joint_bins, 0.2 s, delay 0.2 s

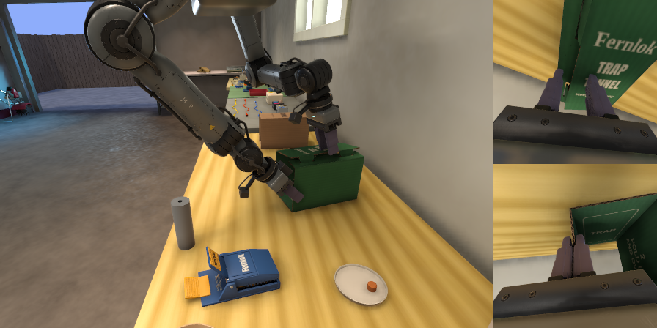R joints -56 1 -17 100 14 1 -6, 145 -144 57, 70 6 -71, -9 100 -1, 6. L joints 18 6 -86 101 15 -95 77, 251 -107 180, 29 0 -96, -10 99 -3, 36. Torso joints 752. Base. Camera -129 -748 447, 19 89 -40, 98 -22 -3

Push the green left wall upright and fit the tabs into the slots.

128 128 128 128 128 128 128 0 127 127 128 125 128 130 128 98 128 128 128 128
